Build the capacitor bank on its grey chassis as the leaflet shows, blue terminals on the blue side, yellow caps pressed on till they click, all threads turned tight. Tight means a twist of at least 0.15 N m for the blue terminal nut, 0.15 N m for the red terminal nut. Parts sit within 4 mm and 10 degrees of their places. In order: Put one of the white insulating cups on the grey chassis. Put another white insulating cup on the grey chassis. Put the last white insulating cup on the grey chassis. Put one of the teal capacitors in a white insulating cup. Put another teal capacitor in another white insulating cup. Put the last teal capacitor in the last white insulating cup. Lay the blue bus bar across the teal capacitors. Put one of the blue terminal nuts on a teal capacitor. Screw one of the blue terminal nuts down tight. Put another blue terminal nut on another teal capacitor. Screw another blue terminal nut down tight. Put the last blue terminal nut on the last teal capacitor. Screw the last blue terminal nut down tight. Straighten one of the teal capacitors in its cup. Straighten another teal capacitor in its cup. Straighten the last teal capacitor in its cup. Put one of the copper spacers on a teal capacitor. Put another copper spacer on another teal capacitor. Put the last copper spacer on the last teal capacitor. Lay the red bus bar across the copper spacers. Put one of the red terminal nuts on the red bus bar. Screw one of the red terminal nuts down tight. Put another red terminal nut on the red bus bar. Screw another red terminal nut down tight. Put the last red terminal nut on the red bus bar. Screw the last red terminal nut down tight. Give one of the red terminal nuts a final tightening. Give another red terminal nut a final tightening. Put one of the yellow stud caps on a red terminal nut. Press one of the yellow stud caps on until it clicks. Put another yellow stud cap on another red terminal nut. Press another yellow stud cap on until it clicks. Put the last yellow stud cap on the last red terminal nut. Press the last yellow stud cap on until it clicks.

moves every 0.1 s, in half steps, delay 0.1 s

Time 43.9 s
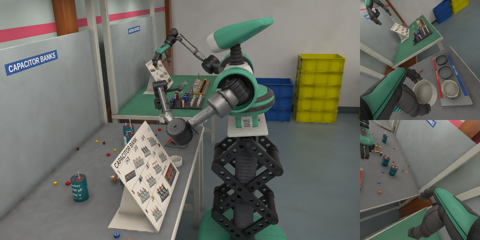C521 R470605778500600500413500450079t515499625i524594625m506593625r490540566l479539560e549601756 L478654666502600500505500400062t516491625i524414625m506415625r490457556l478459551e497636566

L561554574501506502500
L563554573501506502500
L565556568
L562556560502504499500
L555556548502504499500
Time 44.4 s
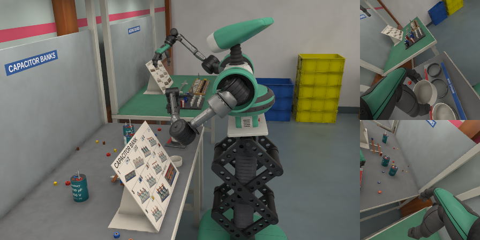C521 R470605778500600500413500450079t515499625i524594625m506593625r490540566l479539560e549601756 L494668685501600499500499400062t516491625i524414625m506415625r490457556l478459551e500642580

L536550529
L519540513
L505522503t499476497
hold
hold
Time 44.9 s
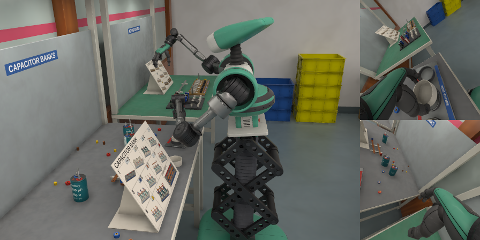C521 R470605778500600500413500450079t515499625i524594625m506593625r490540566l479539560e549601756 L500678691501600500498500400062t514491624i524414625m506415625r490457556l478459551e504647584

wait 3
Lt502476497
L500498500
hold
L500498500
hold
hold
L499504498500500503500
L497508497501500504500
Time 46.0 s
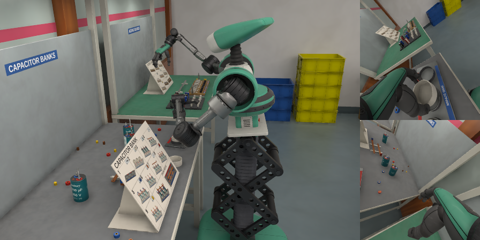C521 R470605778500600500413500450079t515499625i524594625m506593625r490540566l479539560e549601756 L500678691501600500498500400062t514491624i524414625m506415625r490457556l478459551e504647584

L497510497501500504500
L497508497501500504500
L497508497
L497510497500500503500
L499510498t503476497
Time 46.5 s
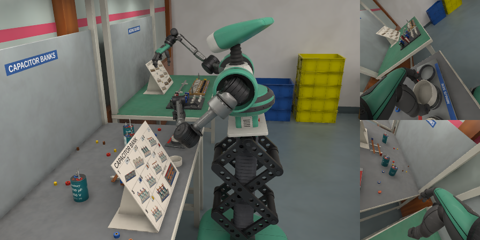C521 R470605778500600500413500450079t515499625i524594625m506593625r490540566l479539560e549601756 L499680690498600501498501400062t514491624i524414625m506415625r490457556l478459551e505647583

L502510499500496500500
L500508500500486500500
L500506500500476500500
L500504500500470500500
L500504500500468500500
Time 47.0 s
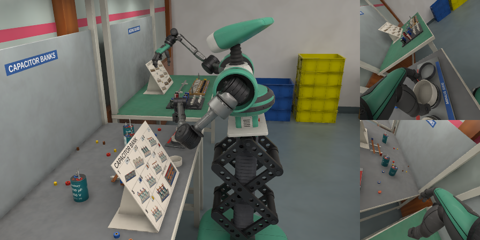C521 R470605778500600500413500450079t515499625i524594625m506593625r490540566l479539560e549601756 L499683690497600500507500400062t516491625i524414625m506415625r490457556l478459551e507649583

L500504500500468500500
L500504500500468500500e512510505
L500504500500468500500
L500504500500472500500
L500506500498484501500
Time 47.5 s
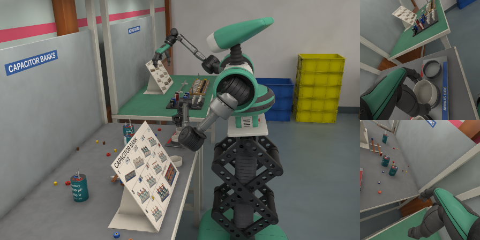C521 R470605778500600500413500450079t515499625i524594625m506593625r490540566l479539560e549601756 L499684690497600500537501407062t516491625i524414625m506415625r490457556l478459551e511653584

L500510500498494501500
L500512500t500476497
L500510500
L499508498
L499508498
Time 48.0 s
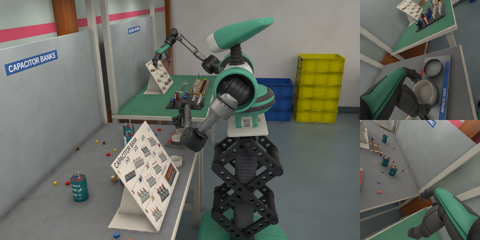C521 R470605778500600500413500450079t515499625i524594625m506593625r490540566l479539560e549601756 L499686690497600499542500409062t516491625i524414625m506415625r490457556l478459551e512654584

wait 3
Lt500484499i499508500m500508499
Lt500496500i500502500m500502500
Lt500501500i500499500m500499500
Lt500501500i500499500m500499500
Lt500501500i500498500m500498500
Lt500502500i500498500m500497500
Lt499507500i500493500m500494500r500501502l500501501
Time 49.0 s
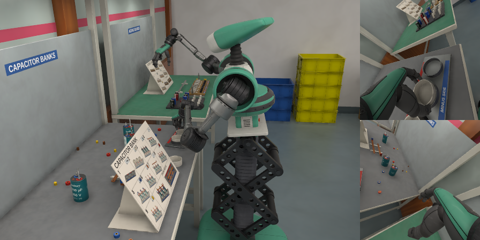C521 R470605778500600500413500450079t515499625i524594625m506593625r490540566l479539560e549601756 L499687690497600499542500409067t516494625i524412625m506413626r490457556l478459551e512654584

Li499494500m500494500r500502506l501503503
Lt499504500i499497500r500501504l501502505
Lr500501503
Lr500501505l500500502
Ll500500502
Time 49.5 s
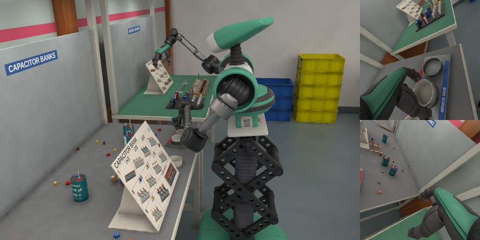C521 R470605778500600500413500450079t515499625i524594625m506593625r490540566l479539560e549601756 L499687690497600499542500409079t515500625i523406625m506406626r490459561l479461556e512654584

Lr500499503
Lr500500502l500500502
hold
Ll500500502
hold
L500490500
L500466500
L498440491
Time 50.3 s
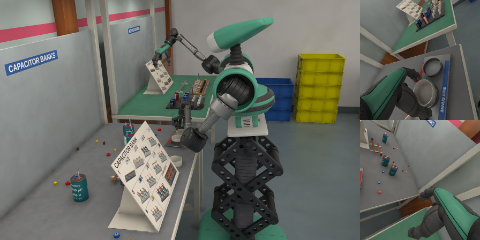C521 R470605778500600500413500450079t515499625i524594625m506593625r490540566l479539560e549601756 L499687690497600499542500409079t515500625i523406625m506406626r490460566l478461559e512654584

L489420469500498500500
L478414447502496499500
L470416428502494499500
L465422417499494498500
L462426411499494498500e476472439
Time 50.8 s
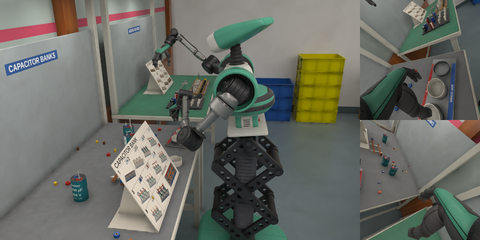C521 R470605778500600500413500450079t515499625i524594625m506593625r490540566l479539560e549601756 L494666679497600500545501410079t515500625i523406625m506406626r490460566l478461559e507649576

L462430411499494498500
L463434408499492498500
L461436407499492498500
L460436405500494500500
L460438405498494501500
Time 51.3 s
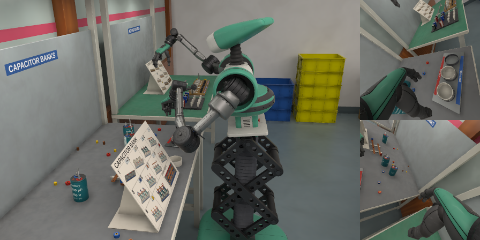C521 R470605778500600500413500450079t515499625i524594625m506593625r490540566l479539560e549602756 L486650658498600500550501413079t515500625i523406625m506406626r490460566l478461559e504644563

L460438405499492498500
L460438405499492498500
L458438406499492498500
L460440405499494498500
L459442403499494498500
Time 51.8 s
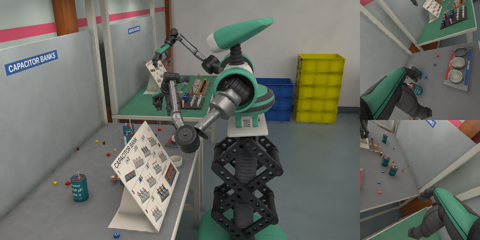C521 R470605778500600500413500450079t515499625i524594625m506593625r490540566l479539560e549602756 L475633632499600500556501417079t515500625i523406625m506406626r490460566l478461559e506634544

L459442404499492498500
L460442405499492498500
L460444405500494500500
L459446403500494500500
L457450402499494498500
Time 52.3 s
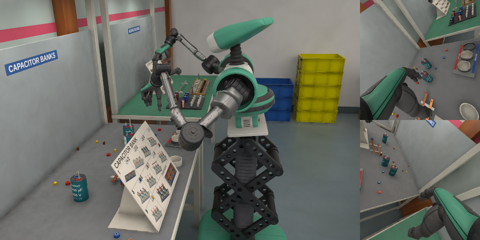C521 R470605778500600500413500450079t515499625i524594625m506593625r490540566l479539560e549602756 L464619607499600500560501420079t515500625i523406625m506406626r490460566l478461559e510626532

L457458402499494498500
L460472408500494500500e525468462
L469492424e531470460
L478504447e526480469
L491506474
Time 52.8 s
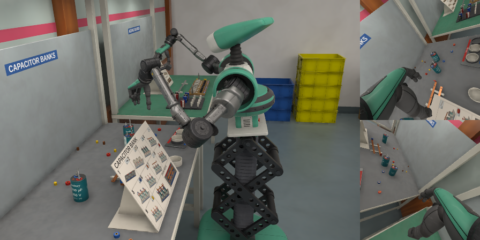C521 R470605777500600500413500450079t515499625i524594625m506593625r490540566l479539560e548602756 L455612585500600500564500423079t515500625i523406625m506406626r490460566l478461559e516619524

hold
hold
hold
L500500500
Rt500499500i500502500m500502500
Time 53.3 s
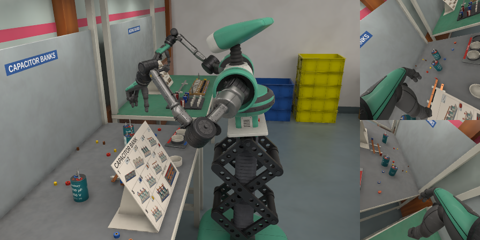C521 R470605778500600500413500450079t515499625i524594625m506593625r490540566l479539560e548602756 L454612583500600500564500423079t515500625i523406625m506406626r490460566l478461559e516619523

R501502480t500497500i500503500m500504500
R506506455i500503500m500503500
R508512427
R511520406
R512530394
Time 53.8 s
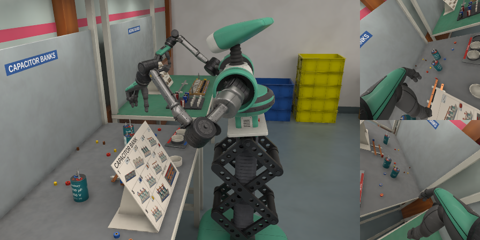C521 R472607765499600501413500450085t515496624i524597625m506597625r490540566l479539560e555607758 L454612583500600500564500423079t515500625i523406625m506406626r490460566l478461559e516619523

R512536392
R511540390e546514508
R511542390
R510544393497500500500
R512544394
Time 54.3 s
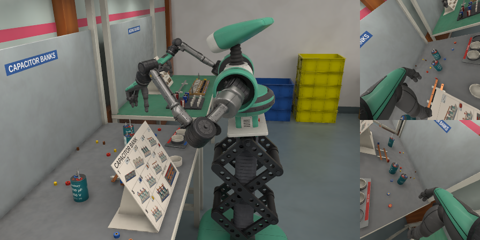C521 R474616740500600501413500450085t515496624i524597625m506597625r490540566l479539560e564611759 L454612583500600500564500423079t515500625i523406625m506406626r490460566l478461559e516619523

R512544394
R510544393
R509546394
R510546396
R510546396
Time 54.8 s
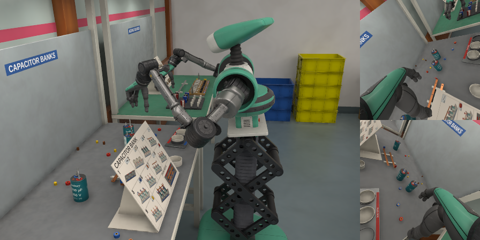C521 R477629710500600501413500450085t515496624i524597625m506597625r490540566l479539560e565616758 L454612583500600500564500423079t515500625i523406625m506406626r490460566l478461559e516619523

R510544396
R510544396
R510546396
R510546396499500498500
R510546396
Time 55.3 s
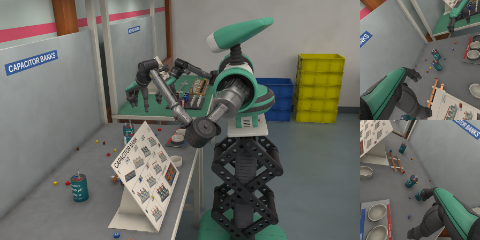C521 R480641684500600500413500450085t515496624i524597625m506597625r490540566l479539560e555627752 L454612583500600500564500423079t515500625i523406625m506406626r490460566l478461559e516619523

R510546396
R510548396
R512548397
R512548397
R510548399
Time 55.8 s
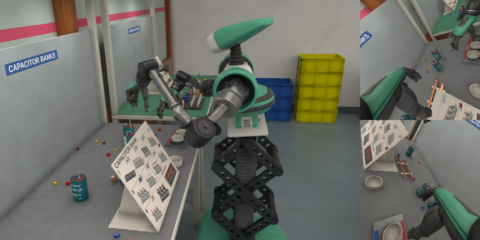C521 R483652660500600500413500450085t515496624i524597625m506597625r490540566l479539560e544636741 L454612583500600500564500423079t515500625i523406625m506406626r490460566l478461559e516619523

R509548397
R512548397
R512550397
R510552399
R510552399
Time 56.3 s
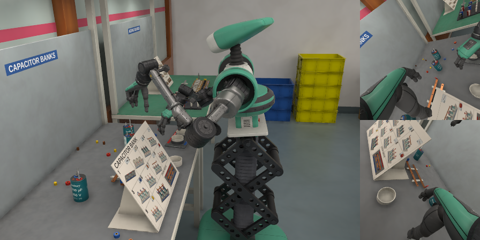C521 R485665633500600501413501450085t515496624i524597625m506597625r490540566l479539560e535646722 L454612583500600500564500423079t515500625i523406625m506406626r490460566l478461559e516619523

R510552401
R510550404
R508544421
R507534441e496506456
R502520466e496502477
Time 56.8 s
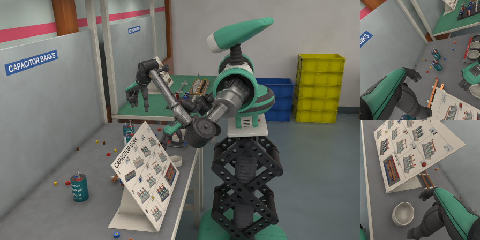C521 R488677610500600501413500450085t515496624i524597625m506597625r490540566l479539560e531652703 L454612582500600500564500423079t515500625i523406625m506406626r490460566l478461559e516619523

R501508486
hold
hold
hold
hold
R508512503
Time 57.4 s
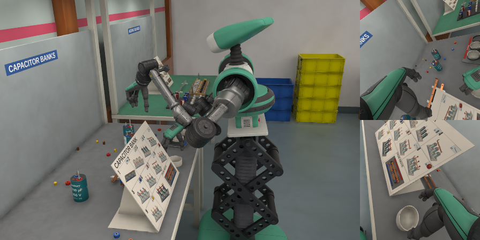C521 R488679607500600500413500450085t515496624i524597625m506597625r490540566l479539560e531653699 L454612583500600500564500423079t515500625i523406625m506406626r490460566l478461559e516619523

R515526505
R515536505499500498500
R508538503
R503536500
R500530500
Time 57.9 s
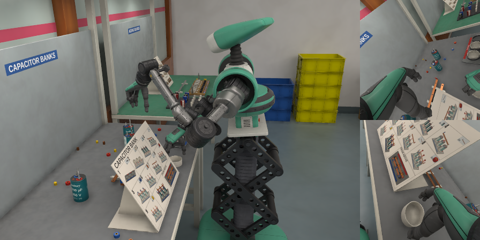C521 R491687608500600500413500450085t515496624i524597625m506597625r490540566l479539560e534655701 L454612583500600500564500423079t515500625i523406625m506406626r490460566l478461559e516619523

R500518500
hold
hold
Rt500502500i500497500m500497500
Rt500508500i500492500m500492500
Rt500511500i500488500m500488500
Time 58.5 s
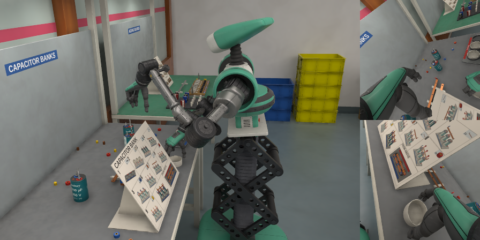C521 R491690608500600500413500450082t515498625i524595626m506595625r490540566l479539560e535656702 L454612583500600500564500423079t515500625i523406625m506406626r490460566l478461559e516619523

Rt500511500i500489500m500488500
Rt500511500i500489500m500490500
Rt500503500i500499500m500499500
Rt500512500i499496500m500496499r500500498l500501498
Rt501522498i499492499m500492498r500500497l501500497
Rt501524498i499489500m500489498r500500497l501500497
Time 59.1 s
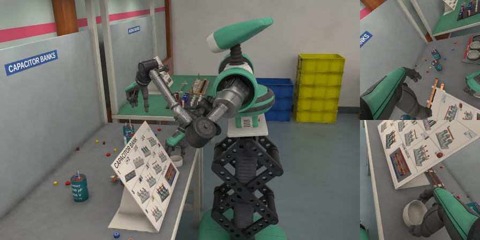C521 R491690608500600500413500450063t515507625i524585625m506585625r490540564l479539558e535656702 L454612583500600500564500423079t515500625i523406625m506406626r490460566l478461559e516619523

Rt501525497i499487499m500487498r500500497l501500497
Rr500500497
Rr500500497l500500498
Rt502524497r500500497l500500498
hold
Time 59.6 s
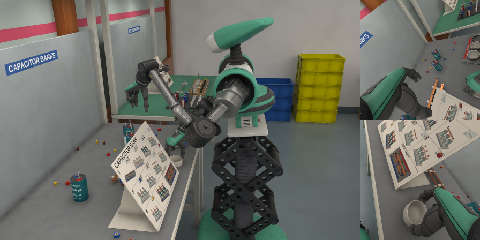C521 R491690608500600500413500450062t515508624i524585625m507584625r490540560l479539554e535656702 L454612583500600500564500423079t515500625i523406625m506406626r490460566l478461559e516619523

Rr500501497l500501498
R500496500
R500474500
R501450504r499501499l500501499
R503434519500494500500e482482516
R507434539500488500500e486478539
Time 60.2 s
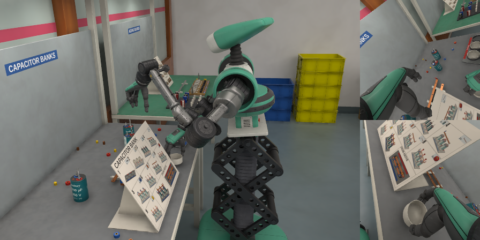C521 R491683609500600500413500450062t515507624i524584625m507584625r490541557l479541552e533654702 L454612583500600500564500423079t515500625i523406625m506406626r490460566l478461559e516619523

R511444567501482502500r500502499l500501499e499476569
R515460590501476502500
R515474606500474500500
R516482610500472500500
R516490610500472500500
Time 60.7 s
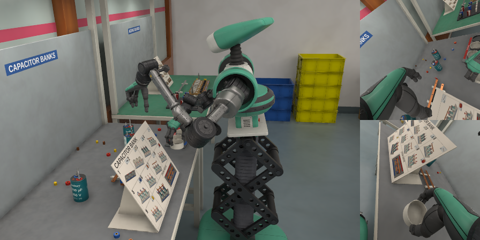C521 R493673626499600500423499437062t515507624i524584625m507584625r490543556l478542551e536649720 L454612583500600500564500423079t515500625i523406625m506406626r490460566l478461559e516619523

R518494609500470500500
R516498610500470500500
R516498610501468502500
R516500610503468500500
R516502610502470499500
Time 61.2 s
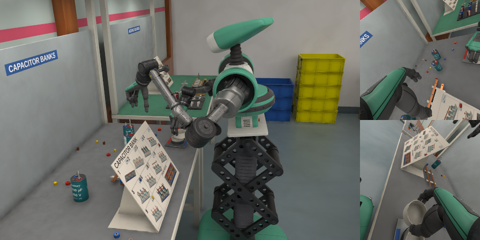C521 R498671657498600500445499417062t515507624i524584625m507584625r490543556l478542551e557630751 L454612583500600500564500423079t515500625i523406625m506406626r490460566l478461559e517619523

R515504609500470500500
R513506610500470500500
R516508610501470502500
R516510610503472500500
R516512610502472499500
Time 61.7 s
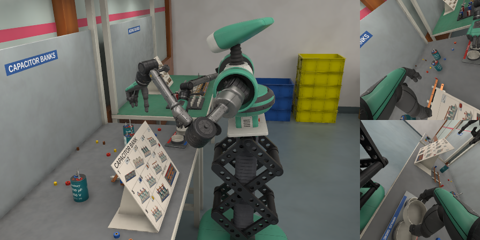C521 R501672682498600499466499406062t515507624i524584625m507584625r490543556l478542551e571614759 L454612583500600500564500423079t515500625i523406625m506406626r490460566l478461559e516619523

R515514606502474499500
R513518597500476500500
R514524583500480500500
R507530554500488500500
R505532527503494500500
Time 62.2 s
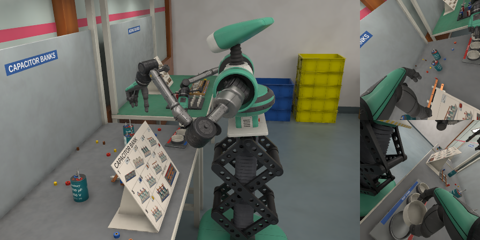C521 R505677709498600499487498401062t515507624i524584625m507584625r490543556l478542551e580603761 L454612583500600500564500423079t515500625i523406625m506406626r490460566l478461559e516619523

R501522507
R501508502
hold
hold
hold
R501500502499500498500
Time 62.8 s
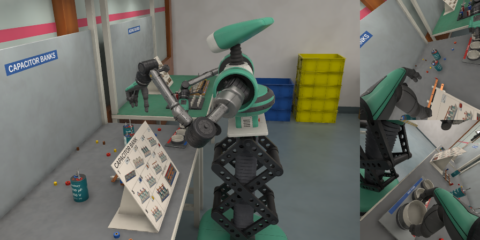C521 R506680711498600500489500401062t515507624i524584625m507584625r490543556l478542551e580604761 L454612583500600500564500423079t515500625i523406625m506406626r490460566l478461559e516619523

R503500503499500496500
R505500503499500496500
R504500502499498496500
R504502502499500496500
R503504503499500496500
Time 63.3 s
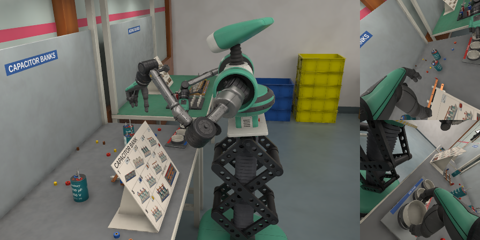C521 R507681712501600499489499401062t515507624i524584625m507584625r490543556l478542551e579605761 L454612583500600500564500423079t515500625i523406625m506406626r490460566l478461559e516619523

R503506503
R500508500500498500500
R499508498500488500500
R500506500500476500500
R500504500501468502500
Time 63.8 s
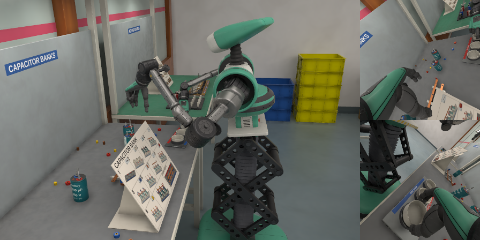C521 R507682712503600498492499400062t515507624i524584625m507584625r490543556l478542551e578607761 L454612583500600500564500423079t515500625i523406625m506406626r490460566l478461559e516619523

R500504500501468502500
R502504499500468500500
R500504500502468499500e472518495
R502504499502468499500
R500504500502470499500
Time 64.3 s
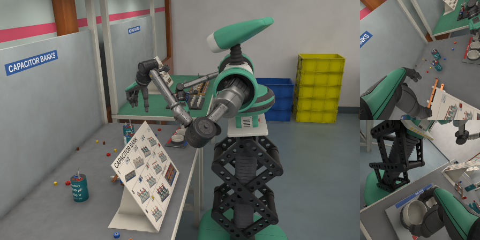C521 R507684712503600500523499403062t515507624i524584625m507584625r490543556l478542551e571614759 L454612583500600500564500423079t515500625i523406625m506406626r490460566l478461559e516619523

R502508499500482500500
R500510500
R501510502
R501508502500500500500
R500510500
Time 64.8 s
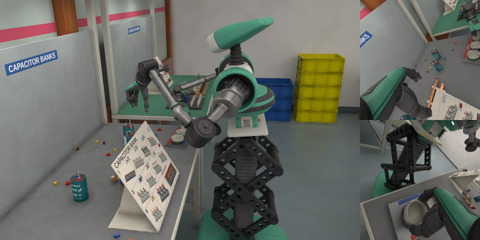C521 R507686712503600500533499406062t515507624i524584625m507584625r490543556l478542551e569616759 L454612583500600500564500423079t515500625i523406625m506406626r490460566l478461559e516619523

R502510499
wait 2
Rt502519499i499491500m499491499
Rt501506500i500497500m500497500
Rt500499500i500501500m500501500
Rt500499500i500501500
Rt500499500i500502500m500502500
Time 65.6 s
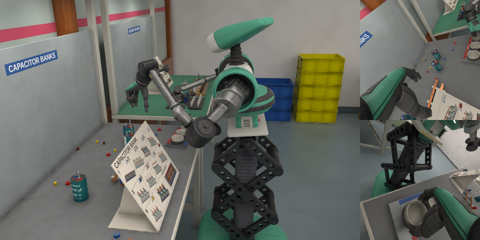C521 R507687712503600500533499406066t515505624i524586626m506586625r490543556l478542551e569617759 L454612583500600500564500423079t515500625i523406625m506406626r490460566l478461559e516619523

Rt500498500i500502500m500502500
Rt500495500i500506500m500506500r500499501l500499501
Rt500494500i500507500m500507500r500499502
Rt500497500r500498506l501498505
Rr500499504l501499504
Rr500499507l501499506
hold
